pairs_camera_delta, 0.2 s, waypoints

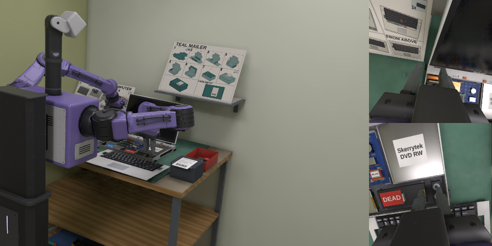R -171 128 1814, 0 89 45, 90 20 -39, 26. L -370 -40 2078, 14 73 66, 90 19 -40, 41. Base. Camera 1486, 10 -96 -26

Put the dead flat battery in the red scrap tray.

R: position x=-44 y=-16 z=+16 rotation rx=-7.7 ry=-1.7 rz=+3.3 grip=-10 | L: position x=-1 y=+1 z=+1 | base forward=+0 left=+0 turn_left=+0.0
